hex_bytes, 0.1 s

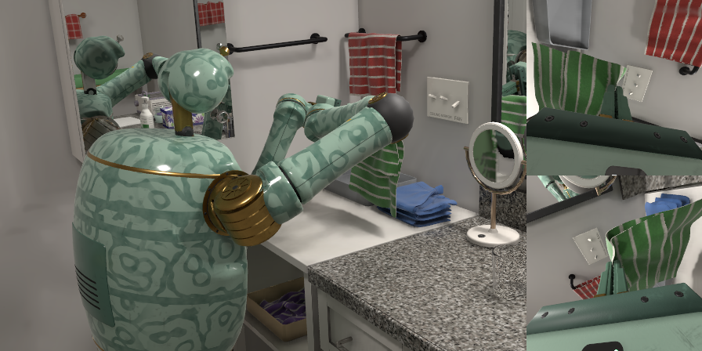R 262 376 1602, 72 29 63, -30 95 -10, 2. L 209 376 1736, 79 30 54, 29 -95 11, 2. Base. Camera 1508, -2 28 96, 100 7 0

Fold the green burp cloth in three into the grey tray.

800800800800800800FFF800800800800800800F4A800800800
